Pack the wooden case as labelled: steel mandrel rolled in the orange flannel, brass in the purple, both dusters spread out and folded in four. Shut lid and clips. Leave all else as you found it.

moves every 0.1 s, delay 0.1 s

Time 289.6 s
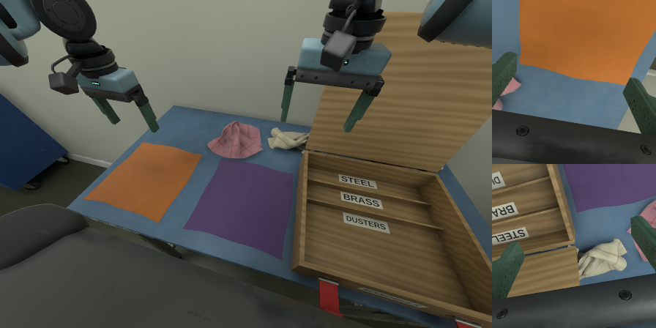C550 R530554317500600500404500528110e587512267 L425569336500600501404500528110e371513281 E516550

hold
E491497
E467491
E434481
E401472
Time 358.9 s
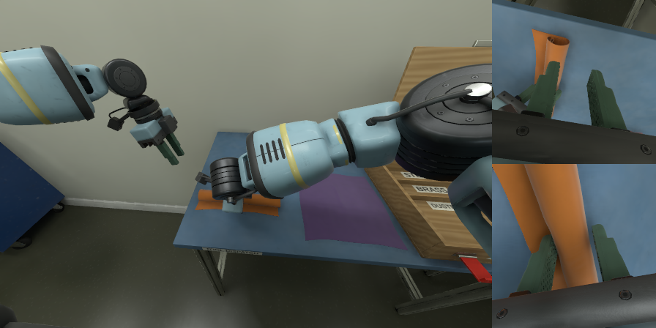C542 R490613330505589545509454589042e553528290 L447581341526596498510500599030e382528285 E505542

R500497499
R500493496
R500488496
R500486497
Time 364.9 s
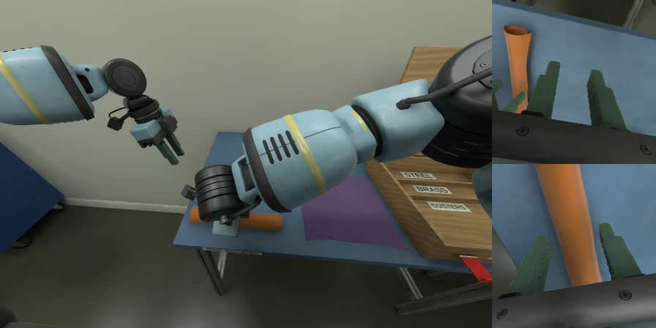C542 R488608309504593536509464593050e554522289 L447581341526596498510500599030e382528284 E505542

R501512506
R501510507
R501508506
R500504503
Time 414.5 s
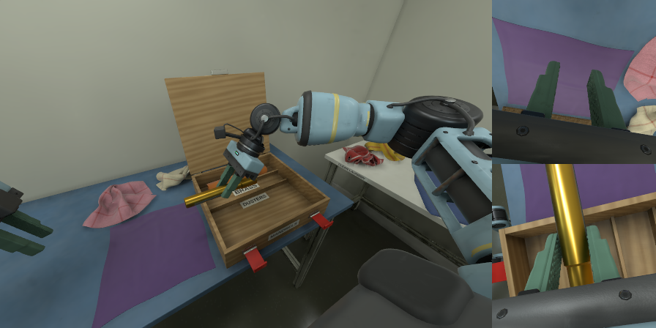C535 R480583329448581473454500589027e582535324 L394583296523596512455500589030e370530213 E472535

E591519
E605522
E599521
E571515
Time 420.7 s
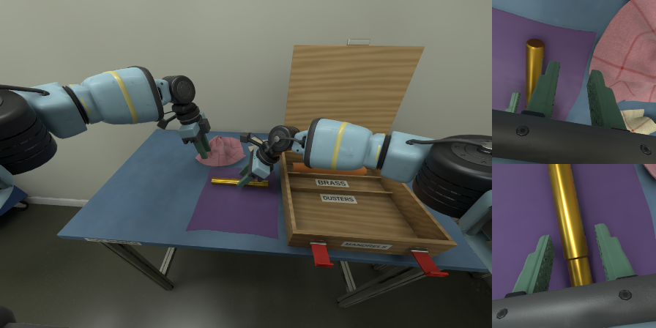C542 R491609346442581506510500600043e577548291 L462594363521598498509500600030e408535300 E505542

R513494502499500493500 L501502500500500502500
R516500504499499487496 L503504500500500505500
R520502508499500484500 L507507500500500506500
R523502512498500483500 L510510499501500506500
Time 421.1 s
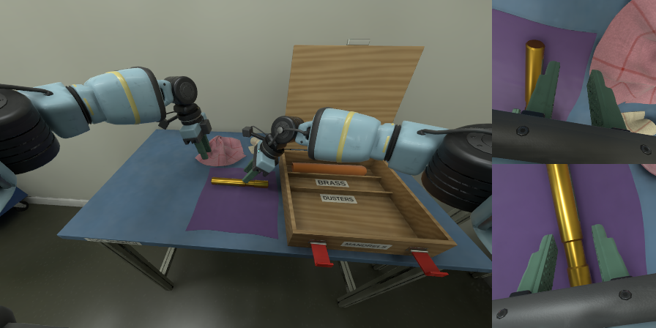C542 R496606347450587505509500600037e576543291 L462594363517598498509500600030e410535300 E505542

R525502515498500482500 L511513499501500506500
R524502515499500483495 L511514500500500506500
R522502515499500483500 L511516500500500505500
R520502514498500483500 L509516499501500505500
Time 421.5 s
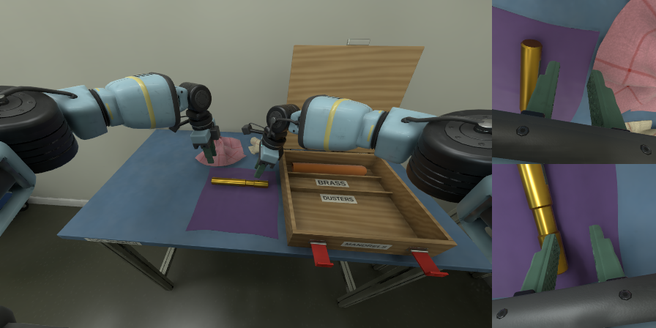C542 R507607353474596503509500600032e568540292 L467600363509600499509500600030e417536302 E505542

R515502510499500483500 L506516499501500505500
R510503507499500485500 L504516500501500505500e514503503
R505508504500500491500 L502517500500500503500
R502514502 L501517500
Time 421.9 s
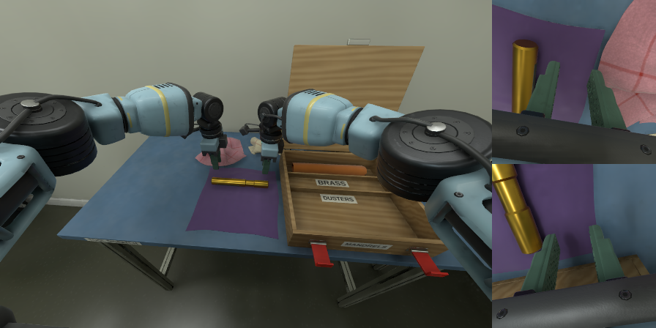C542 R514609358497600500509500600032e554541293 L470607362501600500509500600030e423538303 E505542

R501516502 L500516500
R500516501 L500514500
R499512500 L500510500
R500508500 L500508500
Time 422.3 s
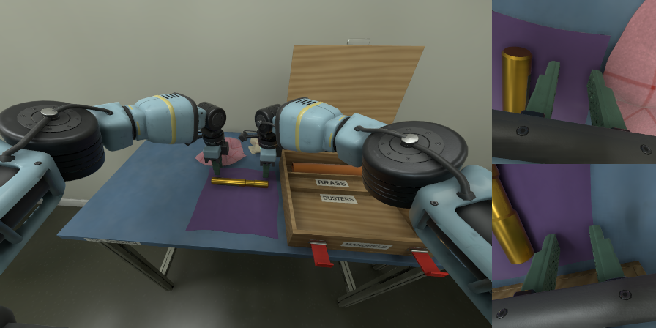C542 R514616358500600500509500600032e552546293 L470614362500600500509500600030e424542304 E505542

R500504500 L500504500
R500502500 L500502500
R500501500500500500497
hold
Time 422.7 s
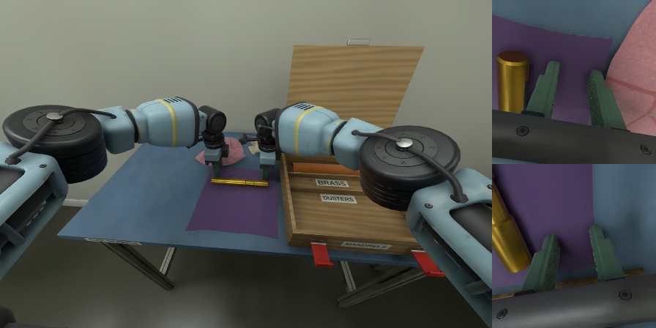C542 R514617358500600501509500600030e552546293 L470616363500600500509500600030e424543304 E505542

hold
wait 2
R500501499 L499502499
R500501498500500500490 L499502497500500500490
R500502497500500500490 L499502496500500500490
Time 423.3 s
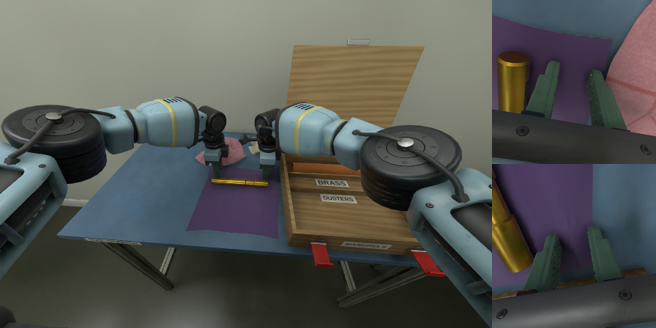C542 R514617358500600500509500600025e552546293 L470616362500600500509500600029e423543304 E505542

R500502496500500500490 L499502496500500500490
R500502496500500500492 L499501496499500501490
R500502496500500500493 L500501496499500501490
R500502497 L500502496500500500497
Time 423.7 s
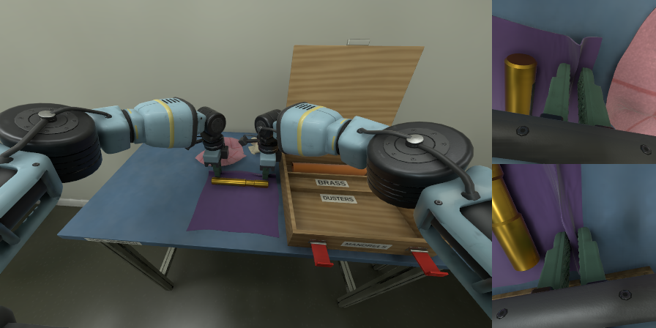C542 R514617356500600501509499600008e555544293 L470616361500600500509500600009e422542304 E505542

R500502498
hold
R500502499499500500497 L500501499499500500500
L500501499499500500495
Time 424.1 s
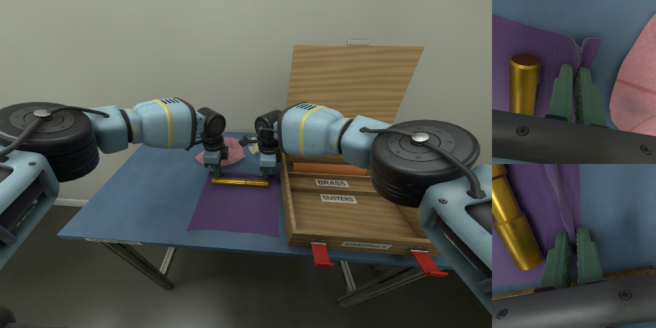C542 R514617356500600501509499600007e555544293 L470616360500600501509499600005e421542303 E505542

hold
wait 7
R499500499 L499500500
R499499499 L499499500
R498496499 L500496499
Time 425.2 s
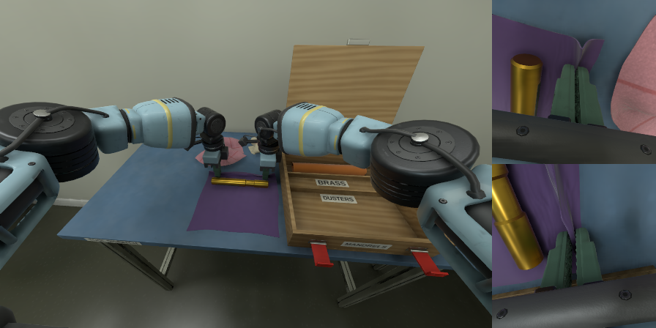C542 R514617355500600500509500600007e555544293 L470615360500600500509500600002e421542303 E505542

R498493499e498491499 L500492498
R499491499502500499500e501488499 L500490497502500500500
R499490498504500499500 L500490497504500500500
R500490497506500500500 L500490496506500500500e489486496
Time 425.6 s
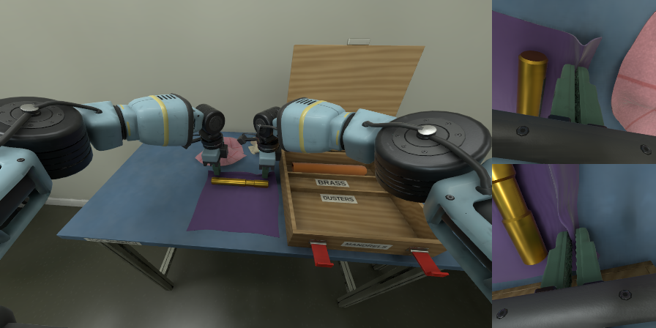C542 R513613355501600503509497600007e556539293 L470612358500600503509497600002e419538303 E505542

R500491495506500500500 L500491495506500499500e488485496
R500492496505500500500 L500492496504500499500
R500495496503500500500 L499496497503500500500
L499497499
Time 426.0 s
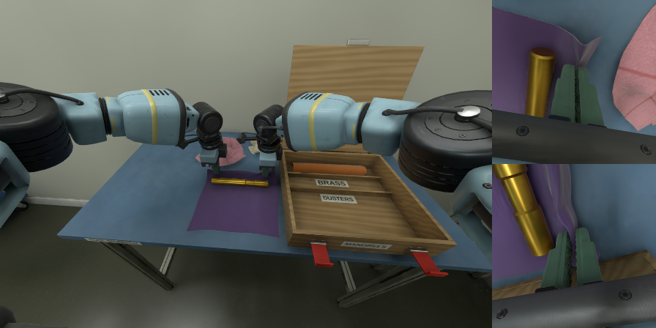C542 R513610353501600510509490599007e560534292 L470609357501600509509491599002e415534301 E505542

hold
hold
hold
hold
R499498498502500499500 L500498498502501500500
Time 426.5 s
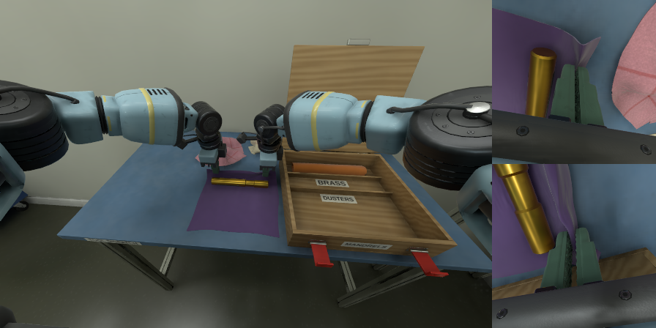C542 R513610353501599510509490599007e561533292 L469608356501599510509490599002e414533301 E505542

R499496496505500499500 L500496496504501499500
R499494493507500499500 L499494493507500499500
R500494491509500499500 L499494490509499499500
R500495489511500499500 L499494488511500499500
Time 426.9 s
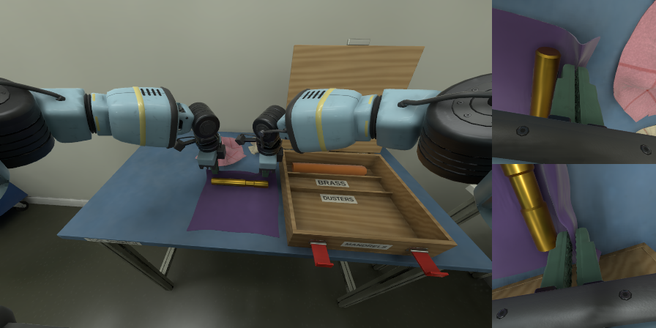C542 R513608350502598520509480597007e564527290 L469606354502598520509480598002e409530299 E505542

R499497488512500499500 L498497488512500499500
R499499487511500499500e506484494 L499499487512500499500e489487492
R499501487511500499500e507491496 L499500487511500499500
R499502487511500499500e508497498 L499501488511500499500
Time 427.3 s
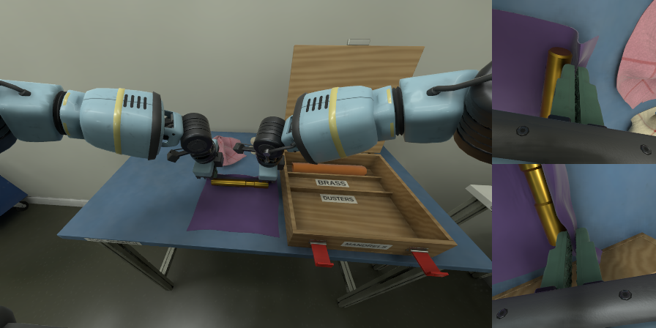C542 R512607344504593537509463592007e567520288 L469605348503593537509463592002e404524296 E505542

R498502489510500499500e508501499 L499502489510500499500e490502497
R499502491509500499500e504500500 L499503490509500499500e488508497
R499503492507500499500 L499503492507500500500e490509499
R499503493506500499500 L499503493507500500500
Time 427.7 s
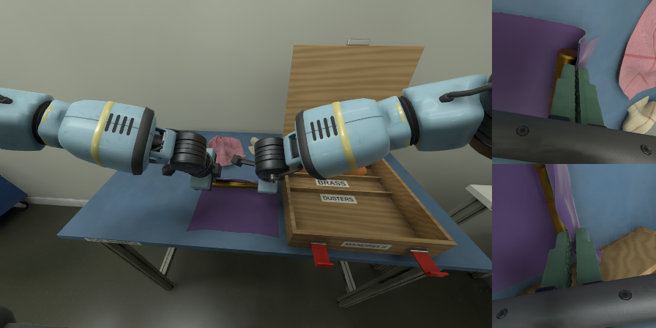C542 R512608340505587549508451587007e569520287 L468606344505587548508451587002e401525294 E505542

R500503493506500499500 L500503493507500499500
R500502494506500500500 L500503494505500499500
R499502495505500500500 L499503495504500500500
R499503495504500499500 L499503495504500500500
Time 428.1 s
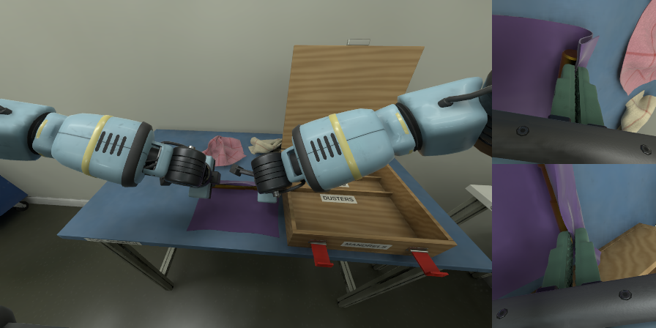C542 R512609337505583556508444582003e568519287 L468607341506583556507444582002e399528294 E505542

R500504495504500499500e501506502 L499503495505500500500
R500503496505500499500e503509503 L500503496505500500500
R500503496505500500500e504510503 L500502497505500500500
R500503497505500500500e501506502 L500502497506500500500
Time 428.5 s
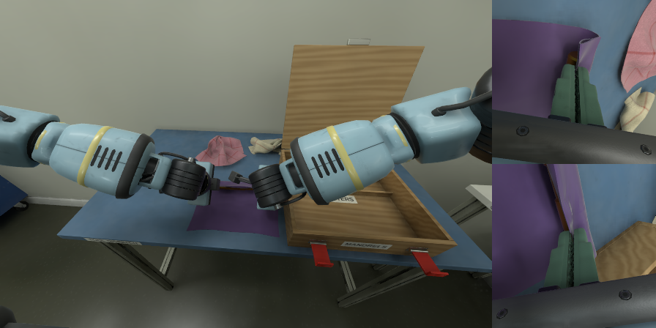C542 R511610335506578562507438578003e568521288 L468609339506579562507438578002e398530295 E505542

R500503497505500499500e498505502 L499503496506500499500
R499502497506500499500 L500502497506500499500
R499503498505500500500 L500501498505500499500
R500502498503500500500 L500501498504500500500
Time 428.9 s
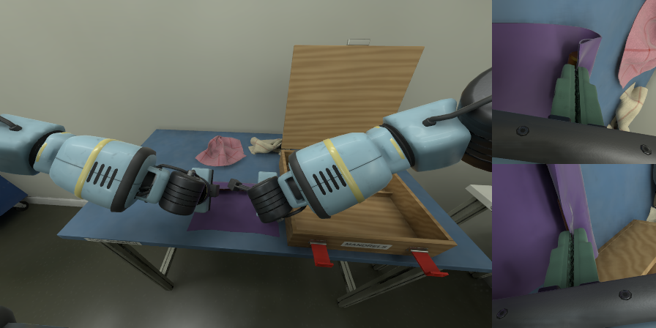C542 R511611334506572569507431572003e568524289 L468609338507572569507431572002e398533295 E505542

R500501499502500499500
L500501499501500500500
R500501500501500500500
hold
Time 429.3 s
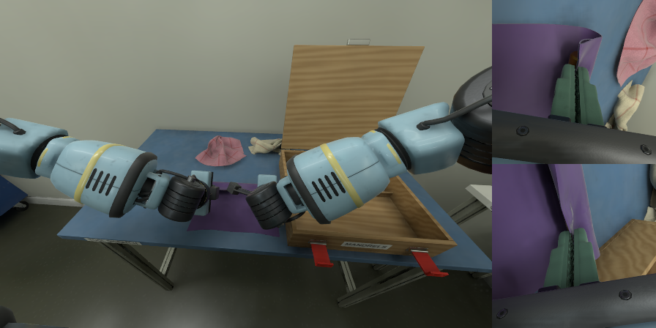C542 R511611334507571571507429570003e567525289 L468610338507571570507429570002e398533295 E505542

hold
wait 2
R500501500500500500509 L500501500500500500510
R500502499500500500514 L500502499500500500515
R500503498
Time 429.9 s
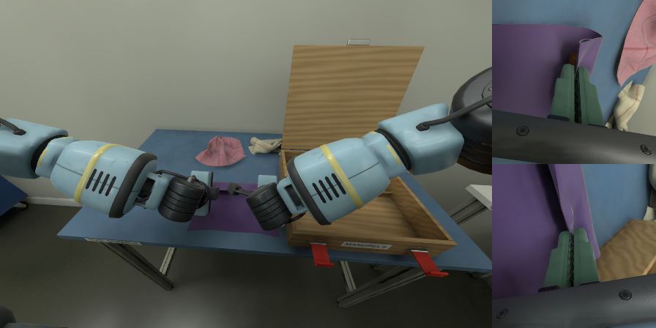C542 R511611334507570571507429570004e567525289 L468610338507571570507429570009e397533295 E505542

R500501498 L499501498
R500499497 L499499497
R500496496 L500497496
R499494495 L500494495
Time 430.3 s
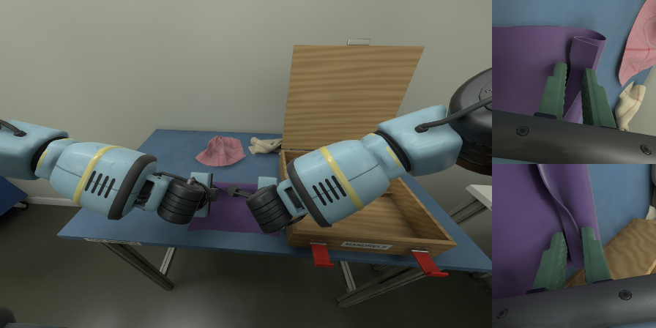C542 R511612332507570571507429570017e567525289 L468610336507571570507429570017e397533295 E505542

R499493493 L499492493e500493498
R499491491 L499491491e498490497
R499490490 L499490490
R499492491e500491497 L499492490
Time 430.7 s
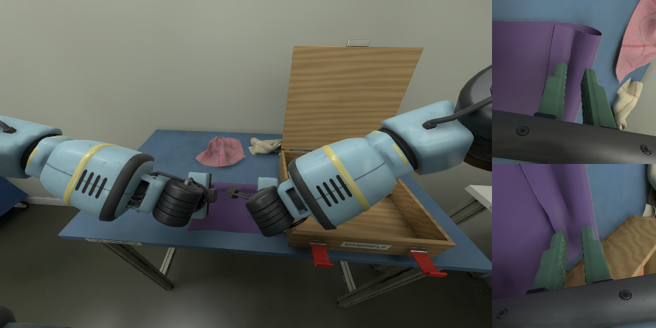C542 R511609330507570571507429570017e567523288 L467607334507571570507429570017e397531294 E505542

R499491494500500500500 L500491494
R500497496 L500497497
L500500499
hold
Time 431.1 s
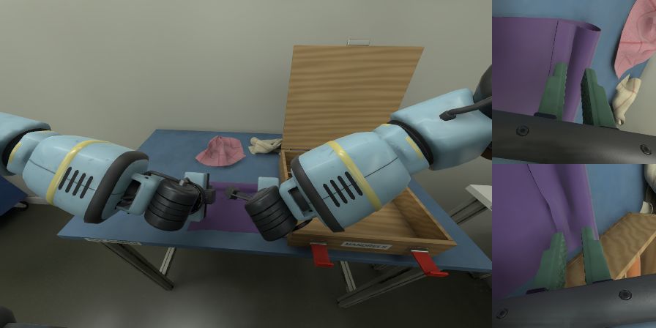C542 R511606327507571571506429570017e567520287 L467604331507571570507429570017e396529294 E505542

hold
R499498505 L501499505
R499497510 L502497510
R499496515 L503496515
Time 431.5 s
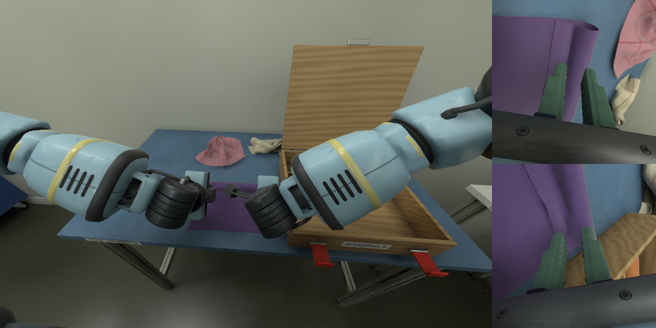C542 R510605328507571571507429570017e567520287 L467604332507571570507429570017e396529294 E505542

R499496519 L504496518
R500496522 L505496523
R501498524 L504498525
R501500526e499502501 L503500527
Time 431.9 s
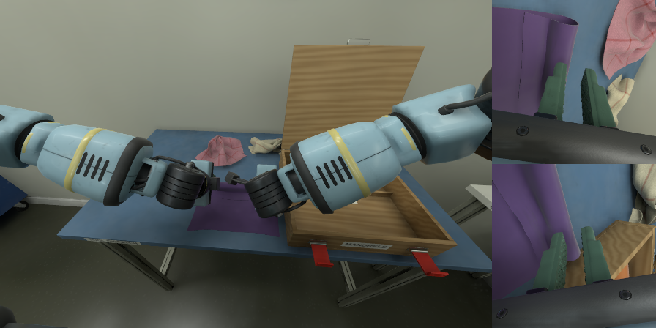C542 R510604337507571570507429570017e568520287 L469602341506571570507429570017e398528294 E505542

R502502527 L503503527
R502504525 L502505525
R502508522 L502508521e507503504
R502513516 L501513516
